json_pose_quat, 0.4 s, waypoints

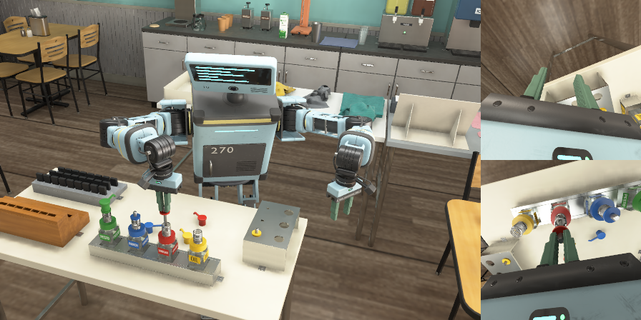R 570 -278 249, 0 0 -100, -39 -92 0, 11. L 605 290 212, 0 0 -100, 45 -89 0, 48. Base. Camera 1702 -206 1049, -86 13 -49, 13 99 3
{"right": {"position": [0.570, -0.278, 0.249], "rotation": [0.001, -0.980, 0.201, 0.000], "gripper": 0.011}, "left": {"position": [0.605, 0.290, 0.212], "rotation": [0.000, -0.973, -0.233, 0.000], "gripper": 0.048}, "base": [0.000, 0.000, 0.000]}

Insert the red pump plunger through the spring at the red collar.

{"right": {"position": [0.569, -0.278, 0.245], "rotation": [0.001, -0.980, 0.199, -0.001], "gripper": 0.007}, "left": {"position": [0.604, 0.290, 0.211], "rotation": [0.001, -0.971, -0.237, -0.003]}}
